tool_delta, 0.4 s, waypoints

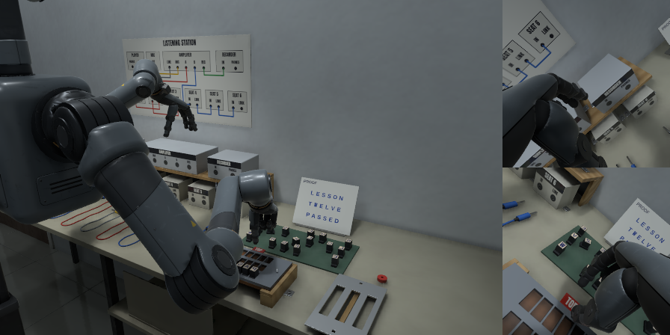R 14 508 923, -9 100 1, 36 3 93, 14, tips 17 25 124, 25 68 125, 6 44 75, -13 40 67. L -248 261 1218, 0 100 0, -61 0 -79, 96, tips 17 13 122, 29 -106 123, 6 -107 125, -18 -107 121. Base. Camera 607, 0 31 95, 100 1 0

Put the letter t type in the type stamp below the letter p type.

R425611525486501446499t500500500i500500500m500500500r500500499 L500500500 B500500500
